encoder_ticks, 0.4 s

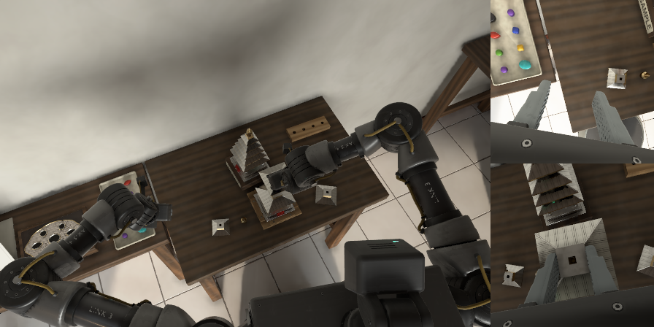R joints 100 -1 -115 103 -64 -26 0, 545 12 1032, 50 12 -86, 23 -97 0, 33. L joints 99 69 -104 124 -68 -15 -50, 476 399 1052, 35 -7 -94, -21 -98 0, 52. Torso joints 848. Base. Camera 39 190 2095, 47 -6 -88, -17 -99 -2
3191,2038,745,3225,1325,1750,2043,33,3169,2830,864,3457,1279,1880,1483,52,848,0,0,2048

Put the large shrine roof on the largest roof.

3129,2025,693,3185,1381,1699,2010,0,3176,2829,852,3456,1285,1880,1483,52,849,0,0,2048
